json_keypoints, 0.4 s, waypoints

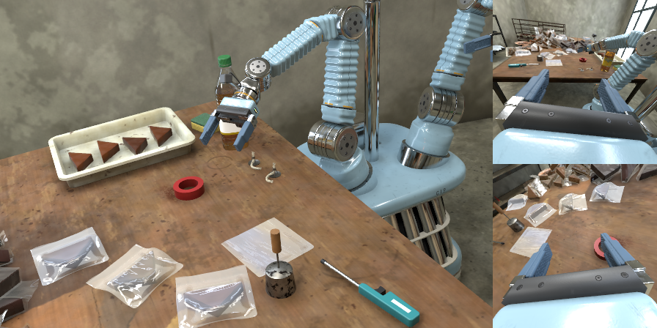R 161 -582 139, 50 -74 -45, -84 -55 -3, 94. L 325 79 259, -13 -99 -9, -99 13 -9, 94. Camera 1322 -956 759, -81 30 -49, 41 91 -11
{"right": {"points": [101.0, -492.8, 192.8, 208.7, -550.3, 140.5, 113.4, -612.8, 137.2]}, "left": {"points": [340.3, 197.2, 269.6, 269.0, 86.2, 254.2, 381.5, 71.1, 264.0]}}

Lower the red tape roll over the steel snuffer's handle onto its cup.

{"right": {"points": [99.9, -554.0, 132.5, 173.1, -641.1, 63.8, 60.8, -660.7, 63.6]}, "left": {"points": [341.0, 197.2, 269.4, 269.5, 86.2, 254.0, 382.1, 71.0, 263.9]}}
